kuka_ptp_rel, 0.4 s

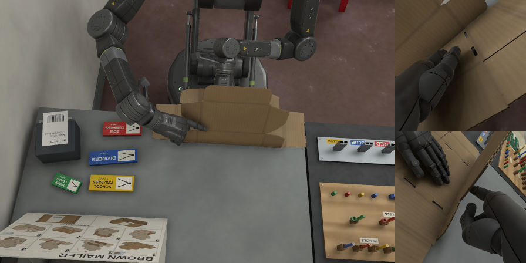R joints 73 33 -57 66 98 -80 -69, 581 -163 815, 6 4 -100, -4 100 3, 0, tips 26 83 88, 29 138 103, 6 40 64, -9 38 59, -21 37 54. L joints 30 9 -65 110 -23 -89 63, 429 -31 712, 27 0 -96, -96 1 -27, 30, tips 55 -104 74, 27 -143 97, 4 -154 101, -18 -144 97, -40 -122 85. Torso joints 209. Base. Camera 1063 -107 1920, -41 1 -91, -4 100 3

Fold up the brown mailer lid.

R: PTP_REL {A1 -5.05, A2 -1.70, A3 7.74, A4 -9.17, A5 6.31, A6 6.37, A7 -13.96}
R: SET_index({index_x -6.2, index_y 3.7, index_z -4.3})
L: GRIP(15.2)
L: SET_index({index_x 0.0, index_y -0.7, index_z -1.0})
L: SET_middle({middle_x 0.0, middle_y 0.5, middle_z -0.5})
L: SET_ring({ring_x 0.1, ring_y 0.5, ring_z 1.4})
